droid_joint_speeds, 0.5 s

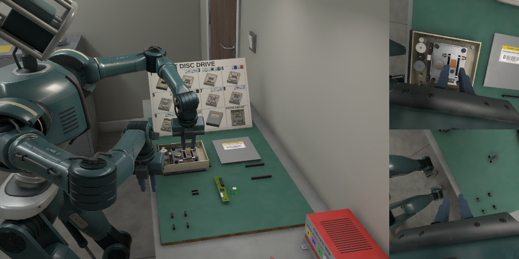R joints 92 40 -102 127 -96 71 1, 336 -84 92, 2 17 -98, 100 -6 1, 22. L joints 90 33 -102 100 -97 95 -16, 445 178 81, -3 29 -96, 99 11 0, 22. Torso joints 408. Base. Camera 517 -985 762, -4 88 -47, 100 2 -3

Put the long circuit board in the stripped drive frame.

[0.01, 0.03, -0.03, 0.04, -0.01, -0.01, -0.01, 0.80, 0.01, -0.13, 0.05, -0.10, -0.05, -0.15, -0.64, 0.53, 0.004, 0.000, 0.000, 0.000]
